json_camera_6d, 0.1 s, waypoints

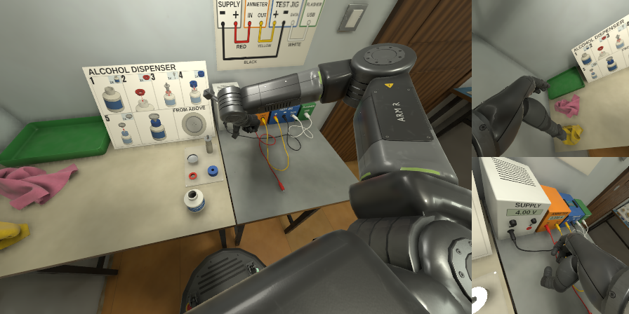R 20 -93 617, -12 56 82, 62 -60 50, 15, tips 18 25 106, 17 68 108, 7 43 74, -10 40 66, -21 39 59. L -526 -116 117, -3 61 79, 40 73 -55, 96, tips 15 12 123, 21 -106 124, 4 -106 125, -13 -107 122, -28 -104 102. Base. Head -24 48. Camera 516, 3 -62 -79
{"right": {"position": [0.020, -0.093, 0.617], "rotation": [-0.774, -0.567, 0.282, 0.623, -0.600, 0.502], "gripper": 0.015, "thumb": [0.018, 0.025, 0.106], "index": [0.017, 0.068, 0.108], "middle": [0.007, 0.043, 0.074], "ring": [-0.010, 0.040, 0.066], "little": [-0.021, 0.039, 0.059]}, "left": {"position": [-0.526, -0.116, 0.117], "rotation": [0.915, -0.302, 0.266, 0.401, 0.729, -0.554], "gripper": 0.096, "thumb": [0.015, 0.012, 0.123], "index": [0.021, -0.106, 0.124], "middle": [0.004, -0.106, 0.125], "ring": [-0.013, -0.107, 0.122], "little": [-0.028, -0.104, 0.102]}, "base": [0.000, 0.000, 0.000], "head": [-0.414, 0.838]}

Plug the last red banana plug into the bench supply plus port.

{"right": {"position": [0.048, -0.070, 0.601], "rotation": [-0.980, -0.200, -0.010, 0.152, -0.772, 0.617], "gripper": 0.016, "thumb": [0.018, 0.025, 0.106], "index": [0.017, 0.068, 0.108], "middle": [0.007, 0.043, 0.073], "ring": [-0.010, 0.041, 0.066], "little": [-0.021, 0.039, 0.059]}, "left": {"position": [-0.526, -0.116, 0.117], "rotation": [0.915, -0.300, 0.269, 0.402, 0.728, -0.556], "gripper": 0.096, "thumb": [0.015, 0.012, 0.123], "index": [0.021, -0.106, 0.124], "middle": [0.004, -0.106, 0.125], "ring": [-0.013, -0.107, 0.122], "little": [-0.028, -0.104, 0.102]}, "base": [0.000, 0.000, 0.001], "head": [-0.407, 0.835]}
